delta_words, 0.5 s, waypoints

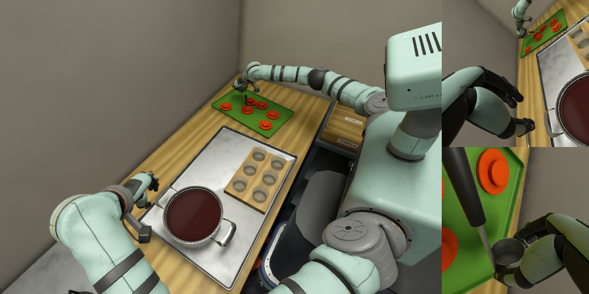R 105 687 1034, 26 74 62, -97 22 13, 34, tips 13 16 104, 17 63 105, 3 62 105. L -179 464 245, -1 98 18, -18 17 -97, 27, tips 12 -19 105, 17 -58 105, 4 -59 105. Base. Camera 772, -1 76 65, 100 2 0

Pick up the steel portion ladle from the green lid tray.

R left 9 up 2 near 38 tipnear 8 tipleft 1 close 15t502523494i500484496m501492498 L right 0 tipaway 0 close 1t500500500i499500500m500500500 B500500500
